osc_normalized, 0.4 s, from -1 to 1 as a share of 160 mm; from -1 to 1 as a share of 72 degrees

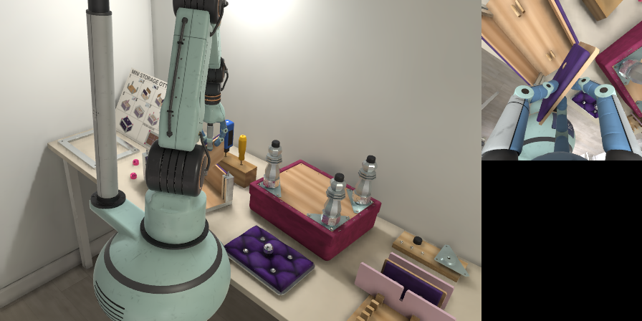R 331 228 257, 0 -1 -100, 21 -98 1, 22, tips 0 -14 147, 18 12 146, -19 11 147. Base. Camera -518 -605 903, 66 55 -51, 66 -75 6

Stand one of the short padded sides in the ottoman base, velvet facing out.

[0.096, 0.656, 0.001, 0.001, -0.002, -0.160, 0.89, 0.000, 0.000, 0.000, 0.000, 0.000, 0.000, 0.000, 0.000, 0.000, 0.000, 0.000, 0.000]
